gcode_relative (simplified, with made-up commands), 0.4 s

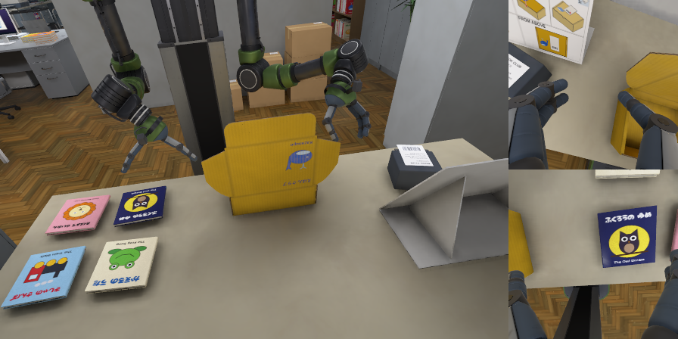R 383 -113 133, 21 0 -98, 2 -100 0, 126, tips 0 -102 128, 12 102 129, -12 101 129. L 421 440 182, 64 7 -76, 19 -98 8, 73, tips 0 46 146, 12 -45 146, -12 -44 147. Base. Camera 1065 124 595, -79 5 -61, 12 99 -8

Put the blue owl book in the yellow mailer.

T1 G91 G1 X16.0 Y-67.8 Z-32.8 A0.1 B0.0 C1.1 S126.1
T1 M100 (thumb) 0.0 4.4 3.3
T1 M100 (index) 0.0 -4.6 1.6
T1 M100 (middle) 0.0 -4.6 1.5
T2 G91 G1 X0.3 Y-0.3 Z0.0 A0.0 B0.0 C0.0 S72.6
